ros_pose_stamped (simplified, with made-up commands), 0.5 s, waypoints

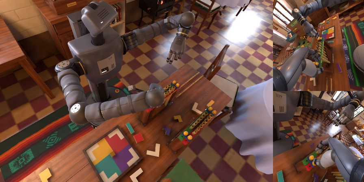R 475 33 1065, -6 1 -100, -48 87 4, 25, tips 15 27 124, 24 67 125, 7 66 125, -10 40 66, -22 39 60. L 380 280 1121, 2 -2 -100, -49 87 -2, 25, tips 15 -27 124, 24 -67 125, 6 -67 126, -10 -40 66, -22 -38 59. Base. Camera 685 -312 1730, -36 40 -84, 65 75 8
right_pose: {position: {x: 0.4749, y: 0.0328, z: 1.0650}, orientation: {x: 0.251, y: -0.968, z: -0.014, w: 0.027}}
right_gripper: {position: 0.0247}
right_thumb: {thumb_x: 0.0147, thumb_y: 0.0267, thumb_z: 0.1243}
right_index: {index_x: 0.0242, index_y: 0.0666, index_z: 0.1249}
right_middle: {middle_x: 0.0067, middle_y: 0.0663, middle_z: 0.1250}
right_ring: {ring_x: -0.0100, ring_y: 0.0402, ring_z: 0.0660}
right_little: {little_x: -0.0215, little_y: 0.0394, little_z: 0.0597}
left_pose: {position: {x: 0.3796, y: 0.2804, z: 1.1210}, orientation: {x: -0.252, y: 0.968, z: -0.010, w: 0.006}}
left_gripper: {position: 0.0249}
left_thumb: {thumb_x: 0.0147, thumb_y: -0.0270, thumb_z: 0.1245}
left_index: {index_x: 0.0235, index_y: -0.0667, index_z: 0.1252}
left_middle: {middle_x: 0.0060, middle_y: -0.0673, middle_z: 0.1258}
left_ring: {ring_x: -0.0101, ring_y: -0.0403, ring_z: 0.0656}
left_little: {little_x: -0.0217, little_y: -0.0385, little_z: 0.0592}
base: {forward: 0.0000, left: 0.0000, turn_left: 0.000}

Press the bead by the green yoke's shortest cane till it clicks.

right_pose: {position: {x: 0.4752, y: 0.0330, z: 1.0680}, orientation: {x: 0.251, y: -0.967, z: -0.014, w: 0.027}}
right_gripper: {position: 0.0313}
right_thumb: {thumb_x: 0.0518, thumb_y: 0.0498, thumb_z: 0.1163}
right_index: {index_x: 0.0257, index_y: 0.1037, index_z: 0.1216}
right_middle: {middle_x: 0.0067, middle_y: 0.0910, middle_z: 0.1291}
right_ring: {ring_x: -0.0110, ring_y: 0.0442, ring_z: 0.0860}
right_little: {little_x: -0.0215, little_y: 0.0389, little_z: 0.0682}
left_pose: {position: {x: 0.3798, y: 0.2801, z: 1.1211}, orientation: {x: -0.252, y: 0.968, z: -0.010, w: 0.006}}
left_thumb: {thumb_x: 0.0147, thumb_y: -0.0273, thumb_z: 0.1245}
left_index: {index_x: 0.0235, index_y: -0.0668, index_z: 0.1257}
left_middle: {middle_x: 0.0059, middle_y: -0.0676, middle_z: 0.1258}
left_ring: {ring_x: -0.0102, ring_y: -0.0408, ring_z: 0.0650}
left_little: {little_x: -0.0213, little_y: -0.0385, little_z: 0.0591}
